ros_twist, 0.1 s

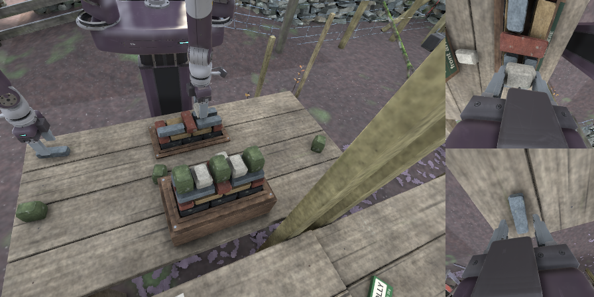R 275 -449 856, 0 0 -100, 100 -5 0, 55. L 260 101 937, -1 1 -100, -99 -13 1, 57. Base. Camera 877 -15 1513, -57 21 -79, 24 97 8

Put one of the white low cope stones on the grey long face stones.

right_twist: {linear: {x: 0.000, y: 0.000, z: 0.000}, angular: {x: 0.00, y: 0.00, z: 0.00}}
right_gripper: {position: 0.055}
left_twist: {linear: {x: 0.000, y: 0.000, z: 0.000}, angular: {x: 0.00, y: 0.00, z: 0.00}}
left_gripper: {position: 0.048}
cmd_vel: {linear: {x: 0.000, y: 0.000}, angular: {z: 0.00}}
